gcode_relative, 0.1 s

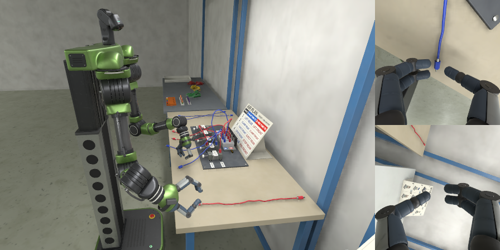R 403 -612 281, 97 18 -16, 8 42 91, 24, tips 0 -21 130, 12 20 130, -12 20 131. L 404 -29 64, -8 -1 -100, 53 -85 -3, 23, tips 0 21 129, 12 -19 131, -12 -20 131. Base. Camera 289 -1182 804, 11 91 -40, 99 -12 0

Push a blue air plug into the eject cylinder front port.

T1 G91 G1 X0.0 Y0.0 Z0.0 A0.0 B0.0 C0.0 S24.2
T2 G91 G1 X0.1 Y-0.1 Z-12.5 A0.0 B0.0 C0.0 S20.2
T2 M100 (thumb) 0.0 1.9 1.0
T2 M100 (index) 0.0 -1.9 1.0
T2 M100 (middle) 0.0 -1.9 1.0
